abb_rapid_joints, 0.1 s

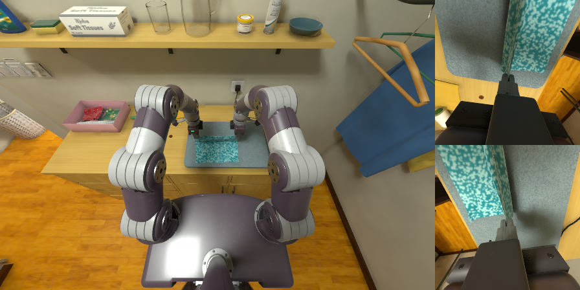R joints -10 33 28 78 -1 40 -79, 503 -111 1007, 1 -1 -100, 100 0 1, 2. L joints -9 32 28 79 0 40 -82, 499 121 1008, 0 0 -100, -100 0 0, 2. Torso joints 812. Base. Head 0 57. Camera 14 0 1674, 54 0 -84, 0 -100 0
T_ROB_R: MoveAbsJ [-10.3,33.2,28.0,78.2,-1.1,40.2,-78.8], vmax, fine, tool0;
T_ROB_R: g_MoveTo 2.1;
T_ROB_L: MoveAbsJ [-8.7,32.4,28.2,79.3,0.4,39.9,-81.7], vmax, fine, tool0;
T_ROB_L: g_MoveTo 2.1;
Set_torso [812.1];
Set_base [0.0,0.0,0.0];
Set_head [0.1,57.3];

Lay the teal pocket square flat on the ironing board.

T_ROB_R: MoveAbsJ [-10.9,30.2,30.4,82.3,-1.3,36.9,-78.2], vmax, fine, tool0;
T_ROB_R: g_MoveTo 0.0;
T_ROB_L: MoveAbsJ [-9.3,29.4,30.8,83.5,0.4,36.3,-81.2], vmax, fine, tool0;
T_ROB_L: g_MoveTo 0.0;
Set_base [-0.1,-0.1,0.0];
